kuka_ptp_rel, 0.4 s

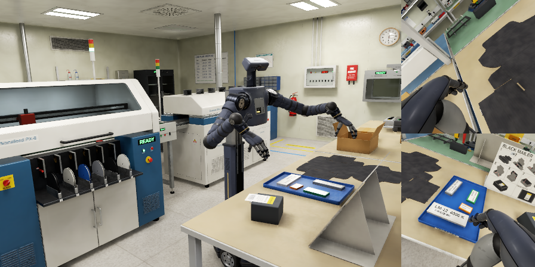R joints -8 44 41 111 70 -94 3, 397 -467 1015, -6 33 -94, 100 -4 -8, 96, tips 15 -12 123, 21 106 124, 4 106 125, -13 107 122, -28 104 102. L joints 53 50 -50 99 46 -74 39, 611 284 1003, 0 0 -100, -100 -1 0, 96, tips 15 12 123, 21 -106 124, 4 -106 125, -13 -107 122, -28 -104 102. Torso joints 761. Base. Camera 1225 -1806 1428, -67 72 -19, 73 68 -3

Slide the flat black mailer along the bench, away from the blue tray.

R: PTP_REL {A1 14.03, A2 -1.26, A3 -20.83, A4 -2.68, A5 -7.11, A6 3.71, A7 9.22}
L: PTP_REL {A1 -0.14, A2 0.00, A3 -0.05, A4 -0.01, A5 -0.12, A6 0.15, A7 0.06}
SET_torso({t1 1.4})
